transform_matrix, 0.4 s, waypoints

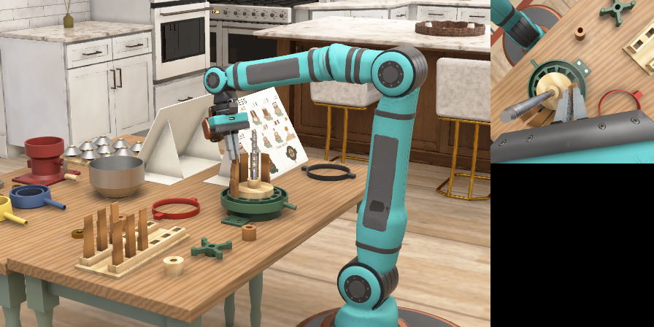R 481 -43 185, -26 20 -94, 63 78 -1, 6. Camera -358 1987 798, 35 -89 -28, -93 -37 0
matrix: -0.731 0.630 -0.263 0.481 0.597 0.777 0.203 -0.043 0.332 -0.009 -0.943 0.185; gripper: 0.006

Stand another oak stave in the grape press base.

matrix: -0.732 0.630 -0.260 0.482 0.599 0.777 0.195 -0.042 0.325 -0.013 -0.946 0.173; gripper: 0.000
